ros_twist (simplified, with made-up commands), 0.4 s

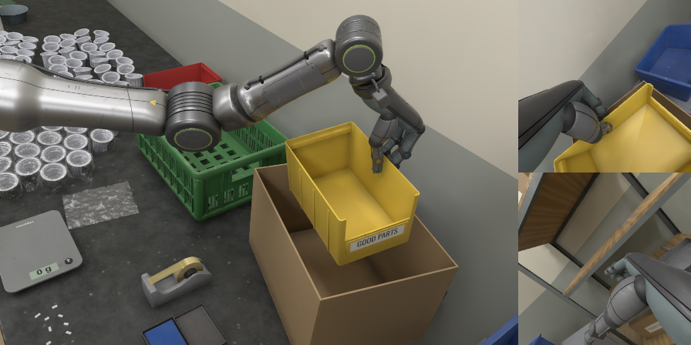R 661 -507 157, 91 41 -9, 42 -91 4, 114, tips 18 -13 147, 25 124 148, 5 125 149, -15 125 145, -33 123 122. L 856 413 365, -10 -7 -99, -92 -37 12, 0, tips 18 -48 147, 24 -64 149, 5 -62 148, -15 -58 144, -33 -62 130. Camera 719 -308 875, -10 78 -62, 98 18 6

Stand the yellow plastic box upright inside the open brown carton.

right_twist: {linear: {x: 0.000, y: 0.000, z: 0.000}, angular: {x: 0.00, y: 0.00, z: 0.00}}
right_gripper: {position: 0.114}
right_thumb: {thumb_x: 0.000, thumb_y: 0.000, thumb_z: 0.000}
right_index: {index_x: 0.000, index_y: 0.000, index_z: 0.000}
right_middle: {middle_x: 0.000, middle_y: 0.000, middle_z: 0.000}
right_ring: {ring_x: 0.000, ring_y: 0.000, ring_z: 0.000}
right_little: {little_x: 0.000, little_y: 0.000, little_z: 0.000}
left_twist: {linear: {x: -0.001, y: -0.001, z: -0.171}, angular: {x: 0.01, y: 0.01, z: -0.04}}
left_gripper: {position: 0.000}
left_thumb: {thumb_x: 0.000, thumb_y: 0.000, thumb_z: 0.000}
left_index: {index_x: 0.000, index_y: 0.000, index_z: 0.000}
left_middle: {middle_x: 0.000, middle_y: 0.000, middle_z: 0.000}
left_ring: {ring_x: 0.000, ring_y: 0.000, ring_z: 0.000}
left_little: {little_x: 0.000, little_y: 0.000, little_z: 0.000}
